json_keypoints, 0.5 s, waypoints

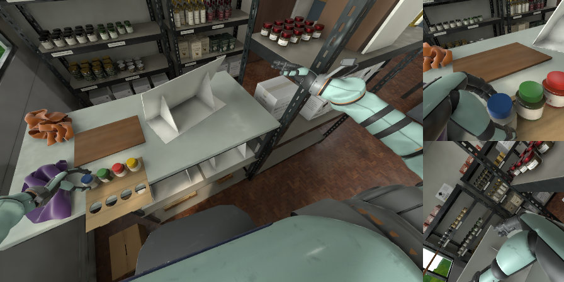R 462 -375 339, 42 90 10, 89 -40 -22, 81, tips 13 -10 103, 18 89 104, 3 90 105. L 414 360 40, 9 -58 -81, -99 -15 0, 54, tips 13 -6 105, 18 -72 106, 3 -72 106. Base. Camera 88 -23 585, 54 -18 -82, -30 -95 1
{"right": {"points": [411.0, -482.7, 326.6, 417.1, -354.8, 349.7, 506.7, -394.6, 327.5], "thumb": [12.6, -10.3, 103.3], "index": [17.8, 89.0, 104.3], "middle": [3.4, 89.6, 105.3]}, "left": {"points": [403.9, 429.0, 137.5, 377.8, 354.4, 40.0, 450.7, 365.3, 40.0], "thumb": [12.9, -5.8, 104.9], "index": [17.7, -72.0, 105.8], "middle": [3.2, -72.2, 105.6]}, "base": [0.0, 0.0, 0.000]}

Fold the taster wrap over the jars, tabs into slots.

{"right": {"points": [411.0, -482.3, 326.7, 417.1, -354.4, 349.9, 506.8, -394.2, 327.7]}, "left": {"points": [353.3, 413.4, 192.8, 322.4, 341.0, 91.6, 411.7, 354.4, 95.1], "thumb": [13.0, 2.5, 104.8], "index": [17.7, -80.4, 105.6], "middle": [3.2, -80.9, 105.6]}, "base": [0.0, -0.1, 0.000]}
